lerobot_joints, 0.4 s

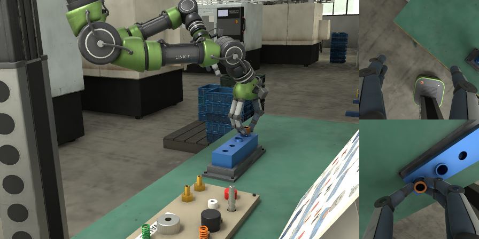R joints -15 10 79 11 -52 161, 571 -74 86, -1 -3 -100, -87 -50 3, 17, tips 0 -17 145, 12 18 147, -12 16 146. L joints 12 -4 116 40 -95 84, 507 237 219, 37 7 -93, 8 -100 -4, 126, tips 0 75 145, 12 -74 147, -12 -74 147. Torso joints 831. Base. Camera 376 -1107 397, 0 97 -26, 100 -1 -3
{"right_j1.pos": -15.2, "right_j2.pos": 10.3, "right_j3.pos": 79.5, "right_j4.pos": 10.8, "right_j5.pos": -52.4, "right_j6.pos": 161.1, "right_grip.pos": 14, "right_thumb_x.pos": 0.0, "right_thumb_y.pos": -17.0, "right_thumb_z.pos": 145.2, "right_index_x.pos": 11.5, "right_index_y.pos": 18.2, "right_index_z.pos": 146.6, "right_middle_x.pos": -11.5, "right_middle_y.pos": 16.5, "right_middle_z.pos": 146.1, "left_j1.pos": 11.8, "left_j2.pos": -4.1, "left_j3.pos": 116.0, "left_j4.pos": 40.1, "left_j5.pos": -94.5, "left_j6.pos": 84.1, "left_grip.pos": 100, "left_thumb_x.pos": 0.0, "left_thumb_y.pos": 75.2, "left_thumb_z.pos": 145.4, "left_index_x.pos": 11.5, "left_index_y.pos": -74.1, "left_index_z.pos": 146.5, "left_middle_x.pos": -11.5, "left_middle_y.pos": -74.1, "left_middle_z.pos": 146.5, "t1.pos": 831.5, "forward.pos": 0.0, "left.pos": 0.0, "turn_left.pos": 0.0}

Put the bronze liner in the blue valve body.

{"right_j1.pos": -15.2, "right_j2.pos": 10.2, "right_j3.pos": 79.4, "right_j4.pos": 10.8, "right_j5.pos": -52.3, "right_j6.pos": 161.1, "right_grip.pos": 21, "right_thumb_x.pos": 0.0, "right_thumb_y.pos": -21.2, "right_thumb_z.pos": 145.0, "right_index_x.pos": 11.5, "right_index_y.pos": 23.4, "right_index_z.pos": 146.4, "right_middle_x.pos": -11.5, "right_middle_y.pos": 21.7, "right_middle_z.pos": 146.0, "left_j1.pos": 11.8, "left_j2.pos": -4.1, "left_j3.pos": 116.0, "left_j4.pos": 40.1, "left_j5.pos": -94.5, "left_j6.pos": 84.1, "left_grip.pos": 100, "left_thumb_x.pos": 0.0, "left_thumb_y.pos": 75.2, "left_thumb_z.pos": 145.4, "left_index_x.pos": 11.5, "left_index_y.pos": -74.1, "left_index_z.pos": 146.5, "left_middle_x.pos": -11.5, "left_middle_y.pos": -74.1, "left_middle_z.pos": 146.5, "t1.pos": 831.4, "forward.pos": 0.0, "left.pos": -0.2, "turn_left.pos": 0.0}
